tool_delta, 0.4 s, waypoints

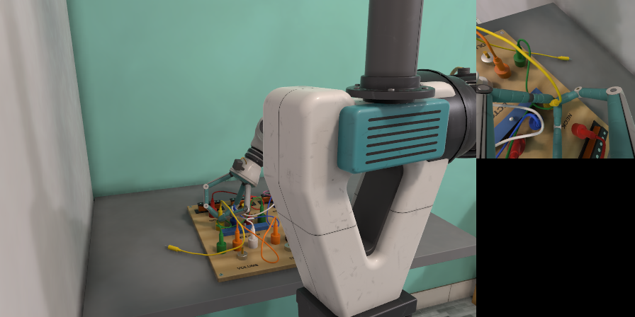R -71 491 910, -54 77 -34, -54 0 84, 4, tips 0 -11 165, 5 4 164, -3 6 164. Base. Camera 516, 0 31 95, 100 1 0

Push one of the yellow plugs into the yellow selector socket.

R494499499500484500504t500497499i502501500m498501500 B500500500
